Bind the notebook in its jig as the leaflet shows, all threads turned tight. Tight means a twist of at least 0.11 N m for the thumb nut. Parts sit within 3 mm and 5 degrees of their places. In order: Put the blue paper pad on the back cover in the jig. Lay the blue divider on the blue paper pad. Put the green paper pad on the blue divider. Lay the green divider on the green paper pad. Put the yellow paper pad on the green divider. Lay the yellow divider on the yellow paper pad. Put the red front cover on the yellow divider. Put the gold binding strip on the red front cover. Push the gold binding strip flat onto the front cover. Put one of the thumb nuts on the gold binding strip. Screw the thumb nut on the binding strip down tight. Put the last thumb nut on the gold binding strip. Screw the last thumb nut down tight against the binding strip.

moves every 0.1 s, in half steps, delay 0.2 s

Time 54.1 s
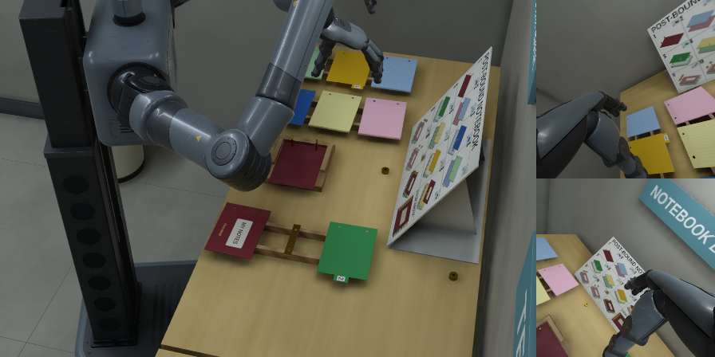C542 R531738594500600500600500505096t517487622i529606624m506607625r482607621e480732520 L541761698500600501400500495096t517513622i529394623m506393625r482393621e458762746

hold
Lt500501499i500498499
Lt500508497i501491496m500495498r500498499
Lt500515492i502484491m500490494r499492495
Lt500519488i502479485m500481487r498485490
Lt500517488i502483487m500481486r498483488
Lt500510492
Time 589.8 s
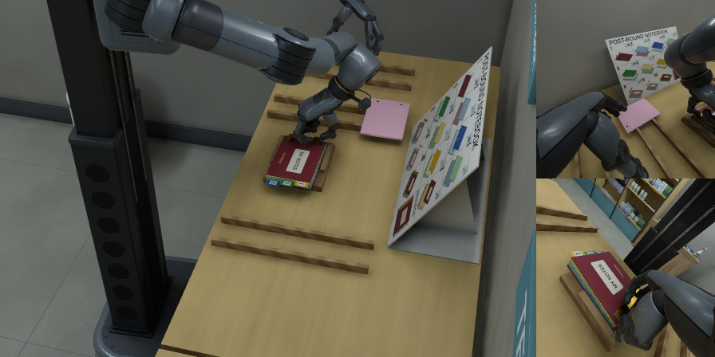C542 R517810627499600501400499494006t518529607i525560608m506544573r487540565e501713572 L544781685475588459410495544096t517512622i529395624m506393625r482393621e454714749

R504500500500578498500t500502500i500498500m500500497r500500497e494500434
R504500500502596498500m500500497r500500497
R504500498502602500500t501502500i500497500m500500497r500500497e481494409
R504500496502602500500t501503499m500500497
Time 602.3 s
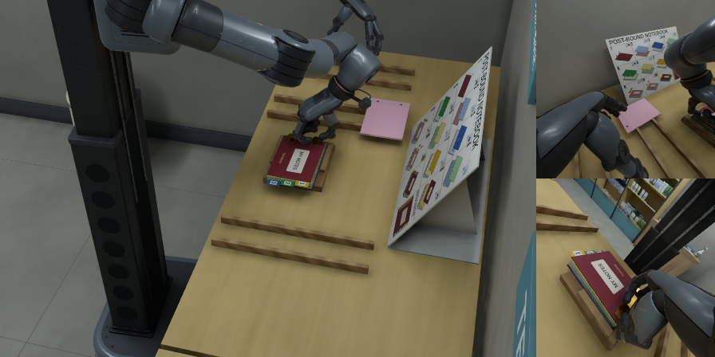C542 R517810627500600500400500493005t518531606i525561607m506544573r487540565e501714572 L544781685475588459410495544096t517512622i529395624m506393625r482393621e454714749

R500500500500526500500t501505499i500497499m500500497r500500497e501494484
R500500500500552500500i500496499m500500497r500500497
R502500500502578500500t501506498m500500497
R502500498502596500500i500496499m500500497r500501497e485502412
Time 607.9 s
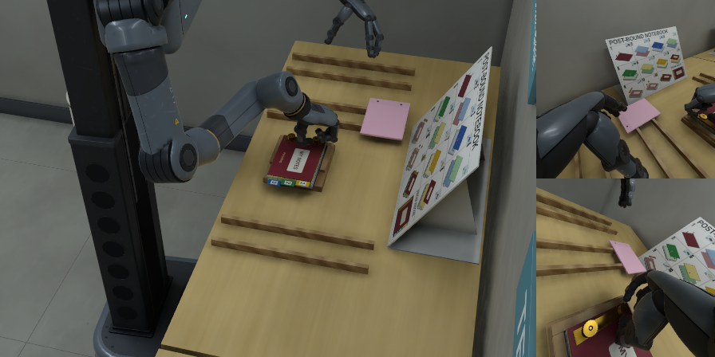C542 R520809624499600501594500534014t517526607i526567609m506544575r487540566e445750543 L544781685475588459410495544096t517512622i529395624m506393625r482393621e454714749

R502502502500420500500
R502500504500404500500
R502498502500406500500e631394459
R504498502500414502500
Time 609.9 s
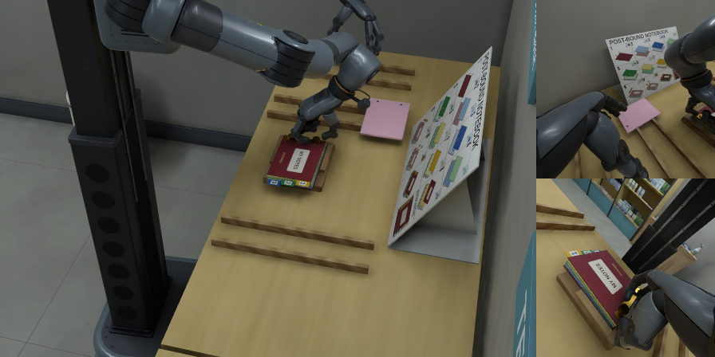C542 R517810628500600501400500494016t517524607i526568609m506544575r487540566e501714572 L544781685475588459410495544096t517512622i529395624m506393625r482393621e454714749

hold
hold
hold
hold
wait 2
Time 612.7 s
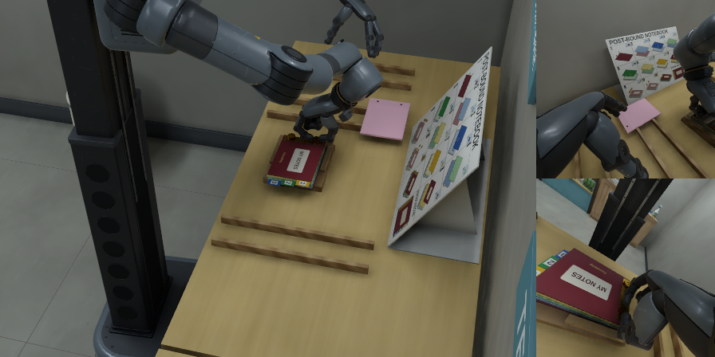C542 R518810628500600500422500563004t516532607i525559608m506544566r487541558e498714554 L544781685475588459410495544096t517512622i529395624m506393625r482393621e454714749

R506504494500592498500e482478433
R506504494502584498500t503506498m500501499r500501499
R504504494502572498500e466510451
R500504496502564500500e440550452
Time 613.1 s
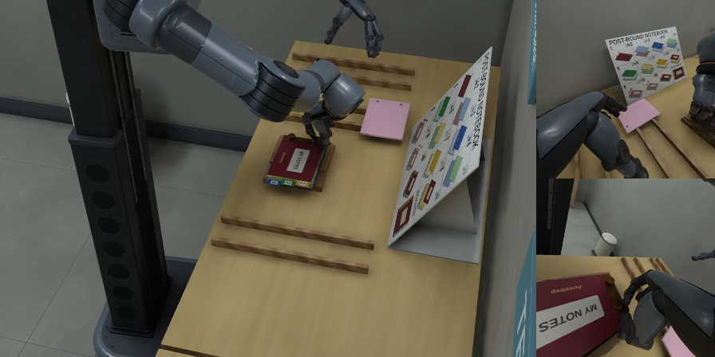C542 R519810627500600499474501596003t516532607i525559608m506544564r487542557e495711542 L544781685476588459410495544096t517512622i529395624m506393625r482393621e454714749

R496504498502566500500
R494504498502572500500
R494504498500578498500
R496504498500588498500
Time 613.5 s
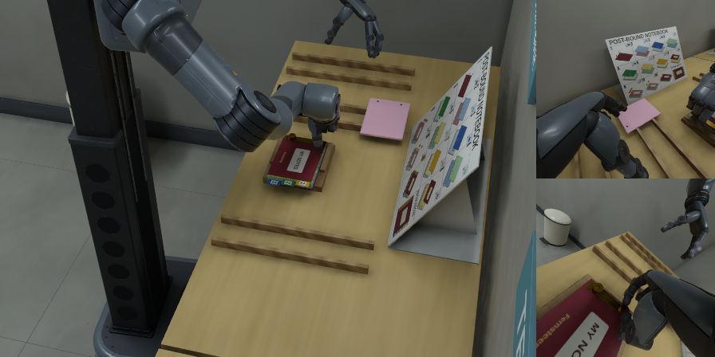C542 R520809626499600501532500595004t517532607i525559608m506545563r486543556e478725531 L544781685475588460410495544096t517512622i529395624m506393625r482393621e454714749

R496504498500596498500t502506498i500494497
R496504496500590498500t501502499i500498499
R498502498498572498500t500499500i500501500
R498502498498546498500i500501500
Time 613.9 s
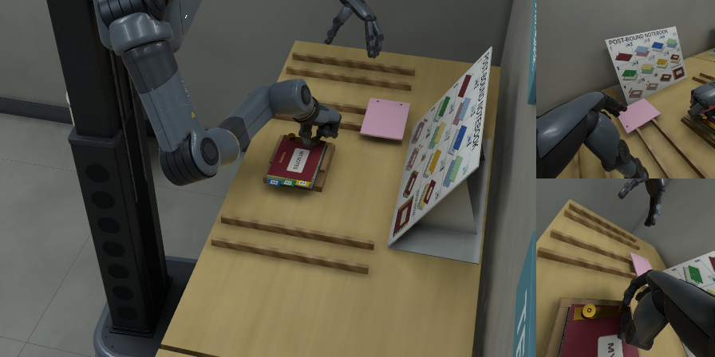C542 R520809625499600501580500560004t516532607i525559608m506545563r486543556e456742535 L544781685475588460410495544096t517512622i529395624m506393625r482393621e454714749

Ri500500499
R500504500498484500500t500499500i500501500e517490483
R500502500498454500500t500497500i500503500
R502502500500426500500t501491502i501510501m500499504r500499503
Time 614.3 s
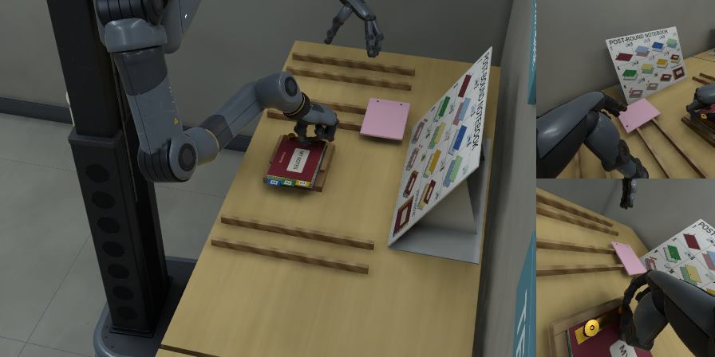C542 R520810625500600501591500541006t516530607i525560608m506545563r486543556e447749542 L544781685475588459410495544096t517512622i529395624m506393625r482393621e454714749

R502502504500408500500t501492501i501510500m500498507r500498506
R502498504500406500500t501497500i501506500m500498507r500497507
R502498502500410502500i500501500m500500506r500499506
R502498500498418502500m500501505r500500504e638374509
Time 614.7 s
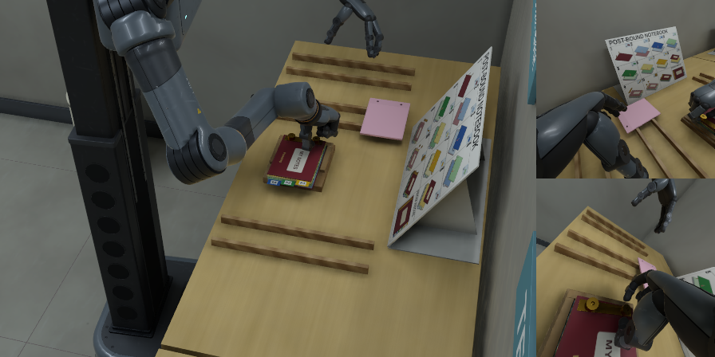C542 R519810626500600500557500582017t517523608i526569609m506543568r487541561e460740533 L544781685475588460410495544096t517512622i529395624m506393625r482393621e454714749

R506498498498428500500r500500503e617384532
R504498498498434500500e580426543
R500498500498434502500r500500501
R494498504498422504500
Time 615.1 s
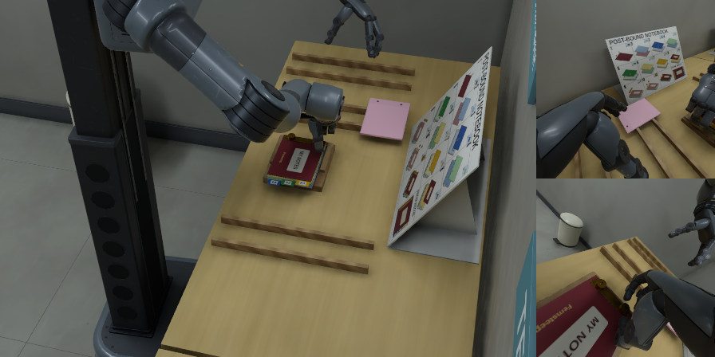C542 R520810627501600500495500600016t517524607i526569609m506544574r487540566e491712536 L544781685475588460410495544096t517512622i529395624m506393625r482393621e454714749

R494496506500412502500
R492498506500404502500
R492500504498398502500
R494498504498394502500e525506597
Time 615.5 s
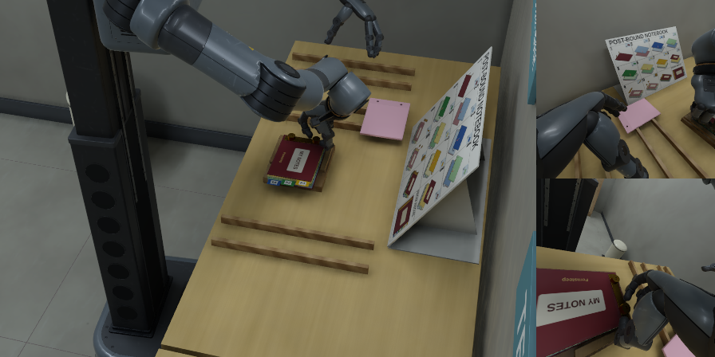C542 R519810627501600500444500583016t517524607i526569609m506544574r487540567e495713544 L544781685475588460410495544096t517512622i529395624m506393625r482393621e454714749

R494498502498396502500
R496498500498408502500
R496500498496426500500e508494566
R498498498498456500500
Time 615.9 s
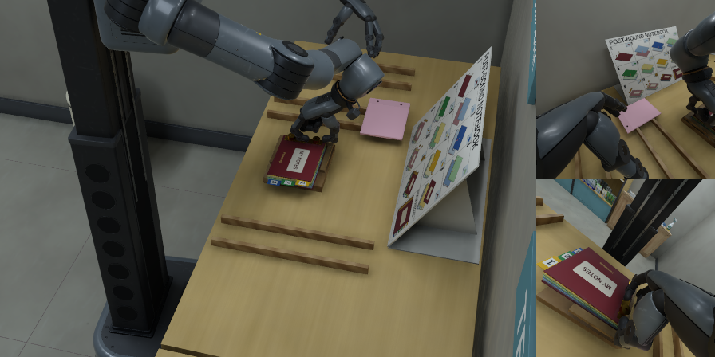C542 R518810627500600501402500520016t517524607i526569609m506544574r487540567e500715563 L544781685475588460410495544096t517512622i529395624m506393625r482393621e454714749

R498498498498484500500
hold
R500500500
hold
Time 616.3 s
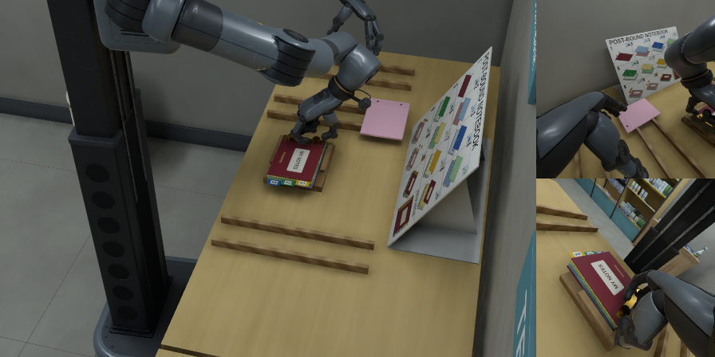C542 R517810627500600501400500493016t517524607i526569609m506544574r487540567e501714572 L544781685475588459410495544096t517512622i529395624m506393625r482393621e454714749

hold
hold
hold
hold
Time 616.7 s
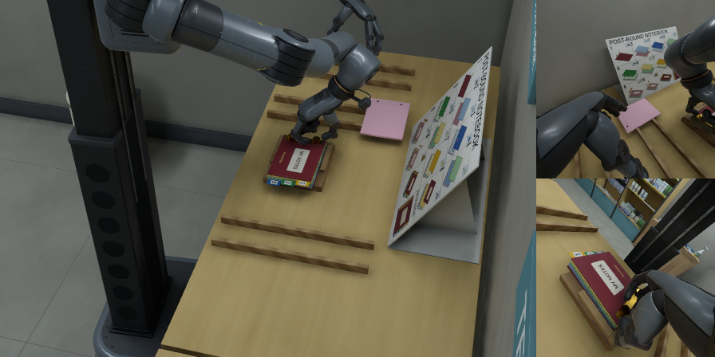C542 R517810627500600500400500493016t517524607i526569609m506544574r487540567e501714572 L544781685475588459410495544096t517512622i529395624m506393625r482393621e454714749

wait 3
R498502502t500501500i500498500
R498502504t500502500
hold
Rt500507500i500495500
Rt500509500
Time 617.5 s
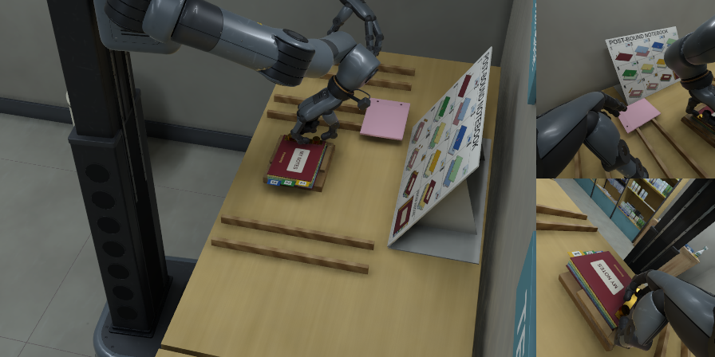C542 R517810628500600500400500493014t517525607i526567609m506544574r487540567e501714573 L544781685475588459410495544096t517512622i529395624m506393625r482393621e454714749

Rt500505500i500495500
Rt500496500i499495500
Rt501496499i500499500
Rt501499499i500499499m500500499r500500499
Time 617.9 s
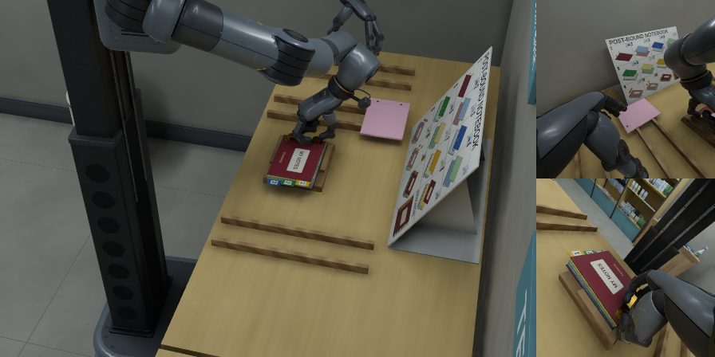C542 R517810628500600500400500493006t517530608i525562609m506544574r487540567e501714573 L544781685475588459410495544096t517512622i529395624m506393625r482393621e454714749

Rt501504498i500497498m500500497r500500497
Rt500505498
Rt500505499i500496499m500500497r500500497
Rt500503499i500498499m500500497r500500497
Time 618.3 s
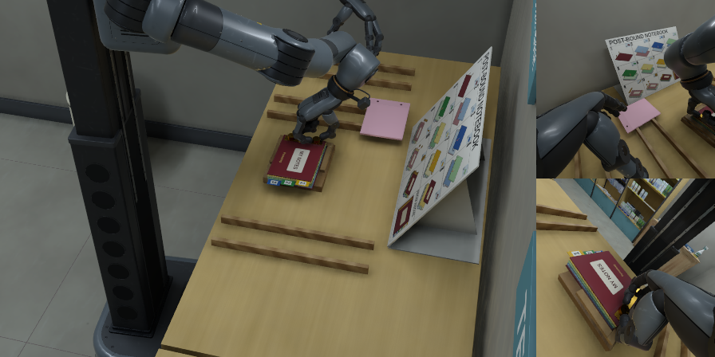C542 R517810628500600500400500493007t518528607i525560608m506544573r487540566e501714573 L544781685475588459410495544096t517512622i529395624m506393625r482393621e454714749

R500500500500504500500t501504499i500497499m500500497r500500497
R500500500500526500500i500496499m500500497r500500497
R502500500502552500500t501504499m500500497r500500497
R502500500502578500500t501505499i500495499m500500497e494502434
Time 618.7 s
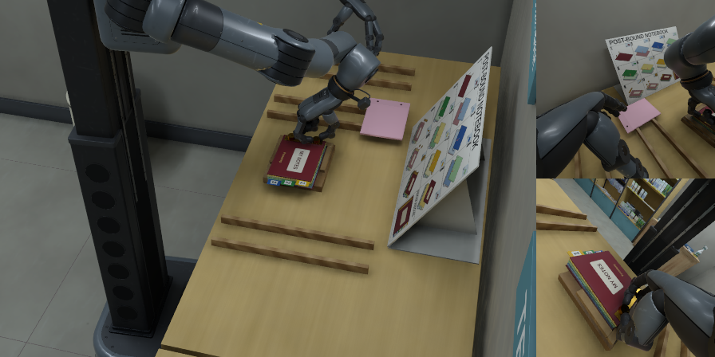C542 R517810628500600500400500494005t517530607i525559608m506544569r487540562e501714572 L544781685475588459410495544096t517512622i529395624m506393625r482393621e454714749

R504502498502596500500i500495498m500500497r500501498
R504502498502602500500t502506499m500500497r500501498e481498409
R504502496502602500500t502507498i500494497m500501498
R504502496502598498500r500501499
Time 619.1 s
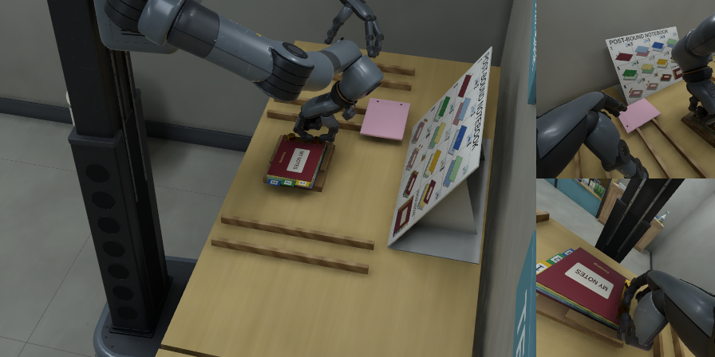C542 R518810628500600500417500556004t517530607i525558608m506544565r487541558e498715554 L544781685475588459410495544096t517512622i529395624m506393625r482393621e454714749

R504502494500594498500e480478433
R504502492502584500500r500502499
R502504494502572500500e462516449
R498502498502566500500
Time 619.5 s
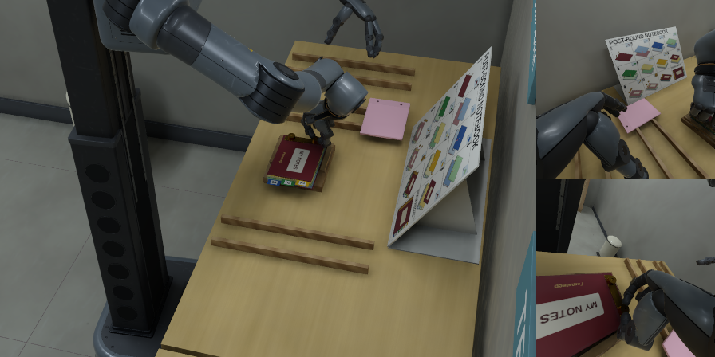C542 R519810627500600499475501597004t517531607i525559608m506545564r487542557e494711539 L544781685475588459410495544096t517512622i529395624m506393625r482393621e454714749

R496502498502570498500e408586457
R494502500502574498500
R496502498502580498500
R496504498500590498500
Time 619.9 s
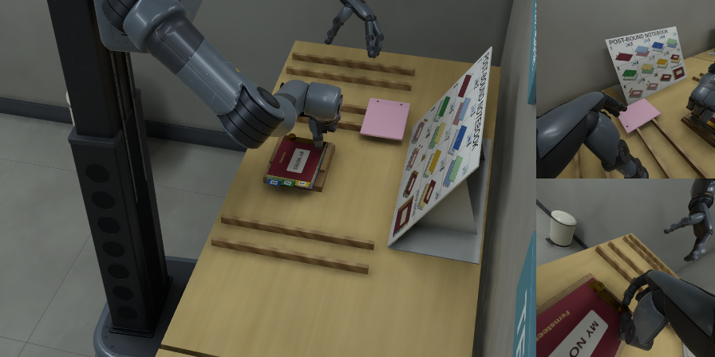C542 R520810627499600500521500598004t517531607i525558608m506545564r486543556e482721532 L544781685475588459410495544096t517512622i529395624m506393625r482393621e454714749

R496502498500596498500t502505498i500495497
R496502498500586498500t501502499i500498499
R496500498500568498500t500499500i500501500
R498500500498540498500t500498500i500501500
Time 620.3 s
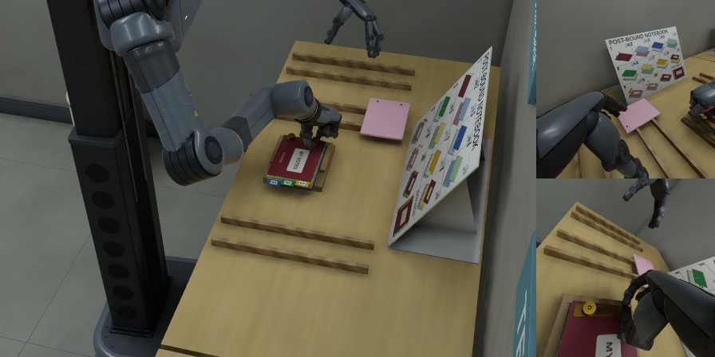C542 R520809625499600501582500557004t516531607i525559608m506545564r486543556e450747539 L544781685475588460410495544096t517512622i529395624m506393625r482393621e454714749

R500502500498512498500t500499500
R500502500498478500500t500499500
R500502500498448500500t500496501i500504500e552462454
R502502502500422500500t501491502i501510500m500499504r500498504
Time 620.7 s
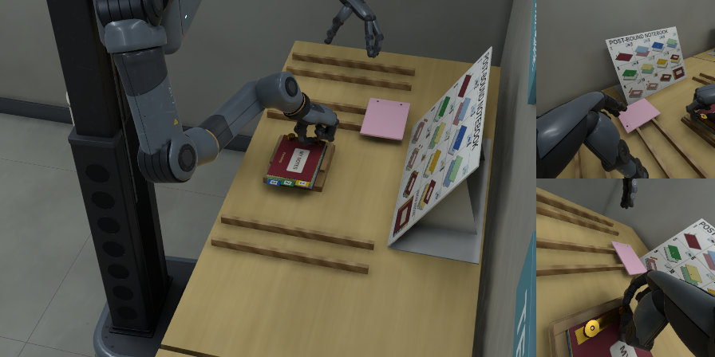C542 R520810625500600501593500538006t516530607i525560609m506545564r486543556e446750542 L544781685475588459410495544096t517512622i529395624m506393625r482393621e454714749

R502502504500406500500t501494501i501510500m500498507r500497506
R502498502500406500500t501498500i500505500m500498507r500498507
R502498500500412502500m500500506r500499506
R502498500500420502500m500501504r500500504
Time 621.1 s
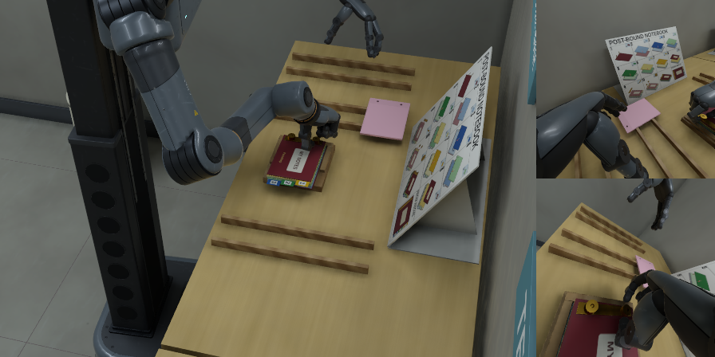C542 R519810626500600500561500579017t516523608i526568609m506544567r487541560e462739533 L544781685475588460410495544096t517512622i529395624m506393625r482393621e454714749

R506498498498430502500m500501503r500500503e609396534
R504498498498434502500e574436543
R498498502498430502500m500500501
R494498506500420502500
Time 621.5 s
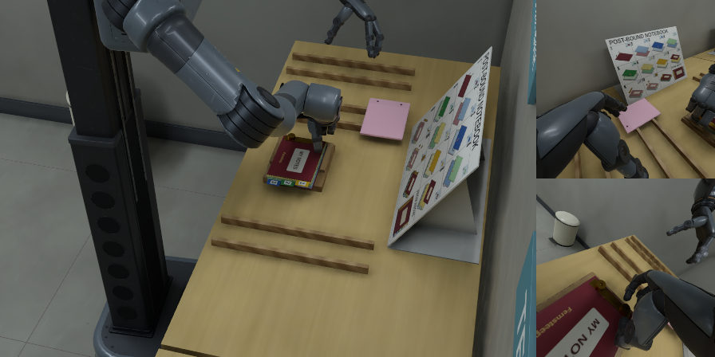C542 R520810626500600500499500600016t517524608i526569609m506544574r487540566e491713536 L544781685475588459410495544096t517512622i529395624m506393625r482393621e454714749

R492498506500410502500
R492498506500402502500
R494498506498398502500e527508589
R494498504498396502500
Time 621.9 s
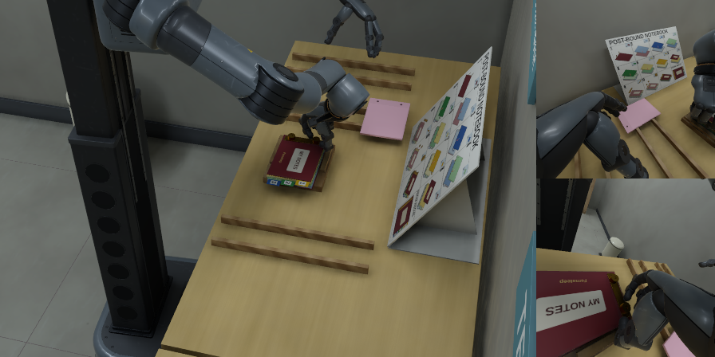C542 R519810627501600500441500580016t517524608i526569609m506544574r487541567e496715549 L544781685475588460410495544096t517512622i529395624m506393625r482393621e454714749

R494498502498398502500
R494498500498412502500e513496582
R496498498498432500500
R498500498498462500500
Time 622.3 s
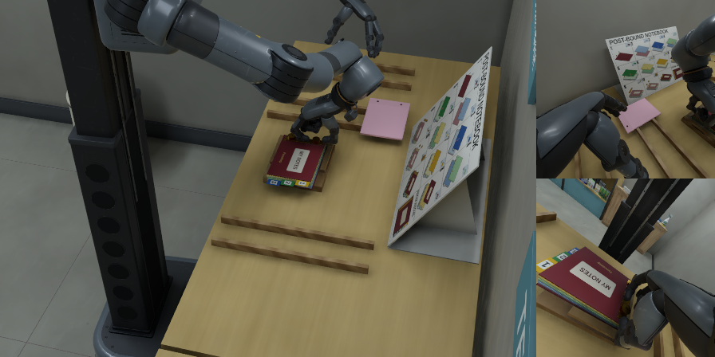C542 R518810627500600501403500525016t517524608i526569609m506544574r487541567e500716564 L544781685475588460410495544096t517512622i529395624m506393625r482393621e454714749

R498500500498486500500
R500500500
hold
hold
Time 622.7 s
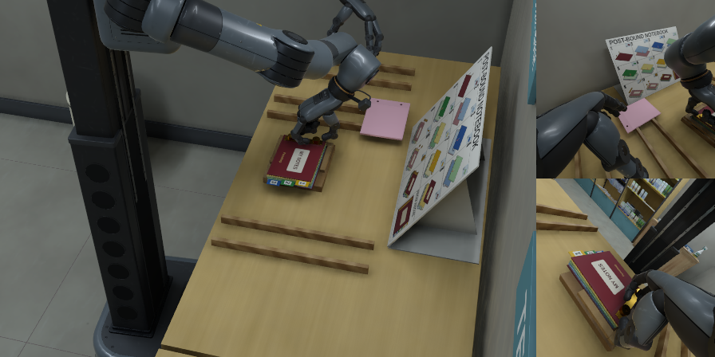C542 R517810627500600501400500493016t517524608i526569609m506544574r487541567e501715572 L544781685475588459410495544096t517512622i529395624m506393625r482393621e454714749

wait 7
Rt500501500
R498498502t501503499i500497499m500500499r500500499
Rt500502500i500498501m500500501r500499500
Rt500507500i499493501
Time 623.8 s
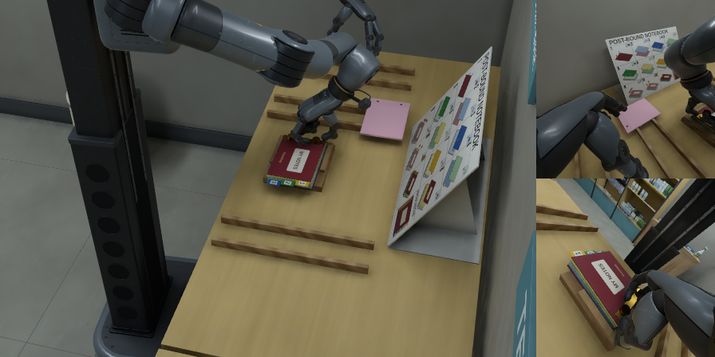C542 R517810627500600500400500493015t517525608i526568608m506544574r487541566e501715572 L544781685475588459410495544096t517512622i529395624m506393625r482393621e454714749

Rt500509500i500496500m500500501r500500501
Rt500505500i499495500
Rt500497499i500499499
Rt501500498i500495498m500500498r500500498
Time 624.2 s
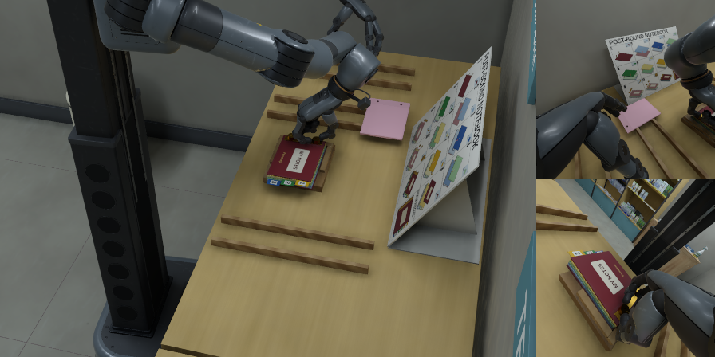C542 R517810627500600500400500493006t517531608i525563609m506544575r487540567e501715572 L544781685475588459410495544096t517512622i529395624m506393625r482393621e454714749

Rt501505497i499492496m500500497r500500497
R500500500500504500500m500500497r500500497
R502500500500526500500t501504499i500496499m500500497r500500497
R502500500500554500500t501506498i499494498m500500497r500500497
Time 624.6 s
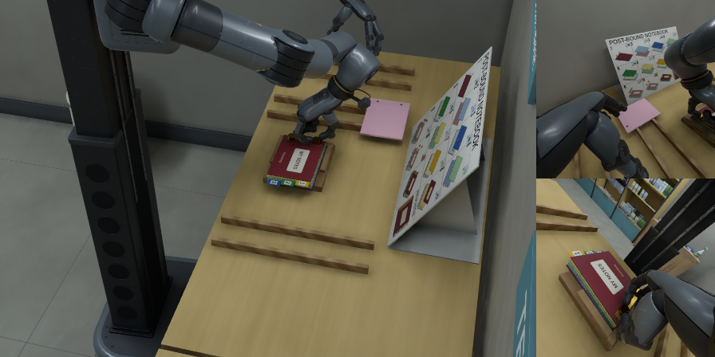C542 R517810627500600500400500494005t517530607i525559607m506544573r487540564e501715572 L544781685475588459410495544096t517512622i529395624m506393625r482393621e454714749

R502502500502578500500m500500497r500500497e494500434
R504502500502594500500t502507498i500493498m500500497r500500497
R504502498502602500500t502508497i499492496m500500497r500500497
R504502496502602498500t502509497i499491496m500500497e475494407
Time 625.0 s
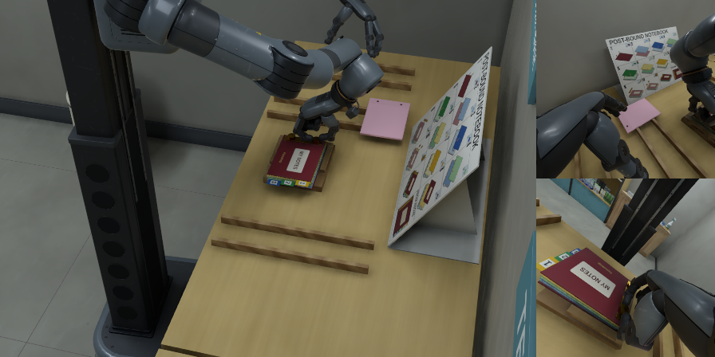C542 R518810628500600500412500547004t516531607i525558608m506544569r487540561e499715559 L544781685475588459410495544096t517512622i529395624m506393625r482393621e454714749

R504504496502598498500t502510496m500500497r500501498
R506504494500592498500t503509497i499492496m500500497r500501498
R504504492500584500500t503508497
R502504494502574500500i500493496m500501498r500501499e460516449
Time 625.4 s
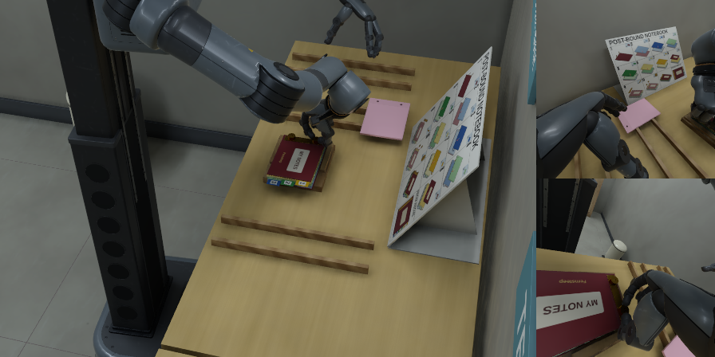C542 R519810627500600499467501594004t516531607i525558608m506544565r487541558e494713541 L544781685475588459410495544096t517512622i529395624m506393625r482393621e454714749

R500504496504570500500t503507497
R496504498502572500500r500502499e405588459
R494504500502574500500
R496504498500580498500
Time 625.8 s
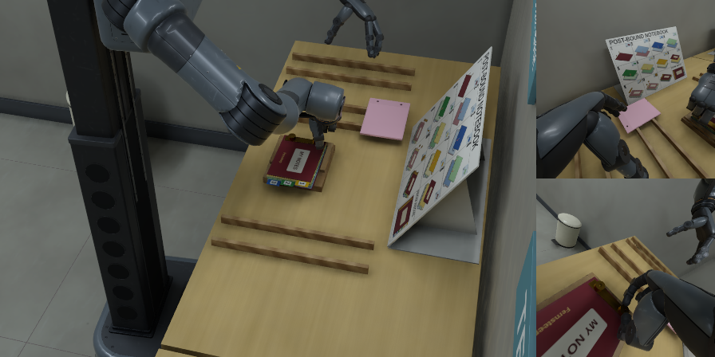C542 R520809627499600500523500597004t516531607i525558608m506545563r486542557e481722531 L544781685475588459410495544096t517512622i529395624m506393625r482393621e454714749

R496504498500590498500
R496504498500596498500t502505499i500495498
R496502498498584498500t501501500i500499500
R496502498498566498500t500499500i500501500
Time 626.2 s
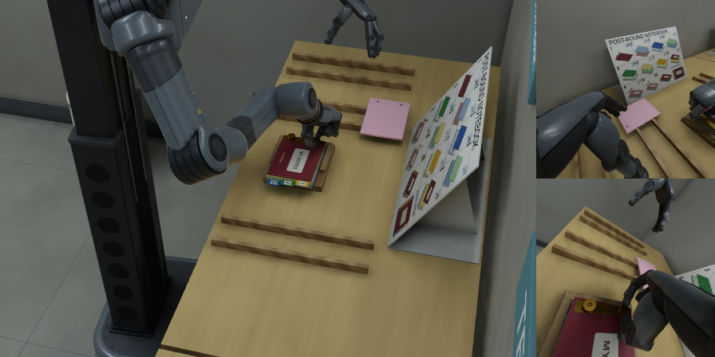C542 R520809625499600501572500569004t516531607i525558608m506545563r486543556e460740533 L544781685475588460410495544096t517512622i529395624m506393625r482393621e454714749

R496504500498538498500t500498500i500501500
R498504500498508498500t501500500i500500499
R500502500498474500500t500499500i500500499e527482475
R502502500500446500500t500496501i500504500
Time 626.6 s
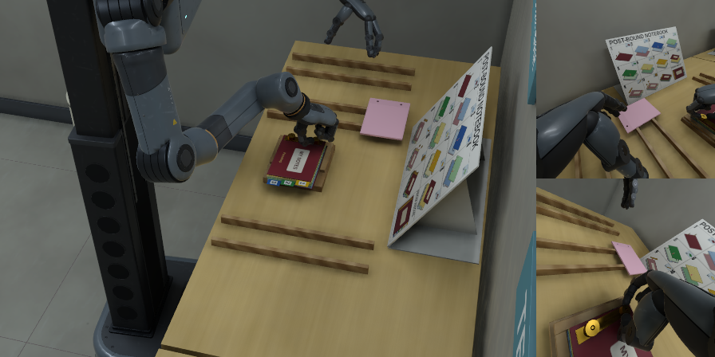C542 R520810625500600501593500536006t516530607i525559609m506545563r486543556e444751544 L544781685475588459410495544096t517512622i529395624m506393625r482393621e454714749

R502502502500420500500t500491501i501511500m500499505r500498504
R500500502500404500500t501492501i501510501m500500506r500497506
R502498502500406502500t501498500i500506501m500500506r500498507
R504498502500414502500i500501501m500500506r500499506e640382487
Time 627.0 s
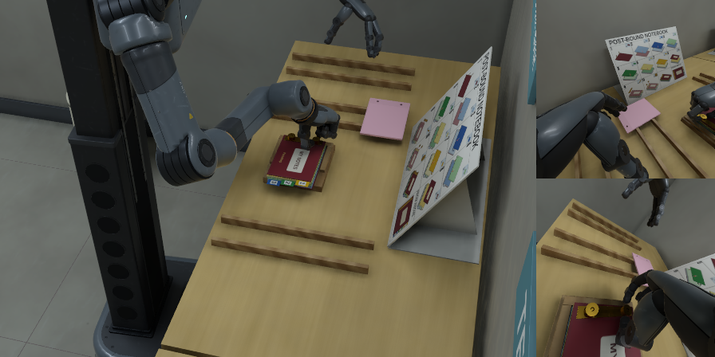C542 R519810626500600500559500580018t516522608i526568608m506544567r487541559e462739532 L544781685476588460410495544096t517512622i529395624m506393625r482393621e454714749

R504498500500422500500i500499500m500499505r500500504
R504498496498430500500m500499504r500500503e601404532
R502498498498432502500e568444544
R496498504498426502500m500500501
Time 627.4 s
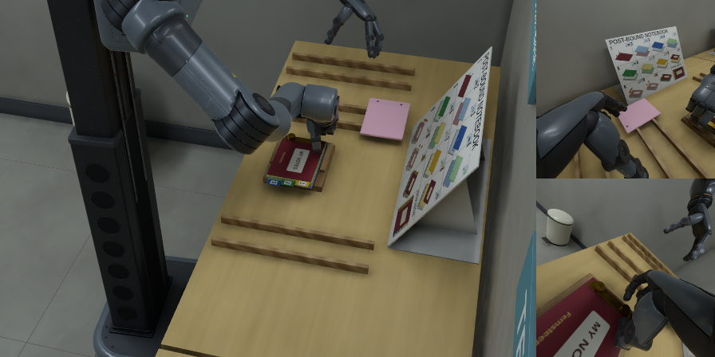C542 R520810626501600500504500600017t517523607i526569609m506544574r487541566e487716534 L544781685475588460410495544096t517512622i529395624m506393625r482393621e454714749

R494496506500416502500
R494496506500408502500
R494498506498402502500
R494498504498396502500e529506593
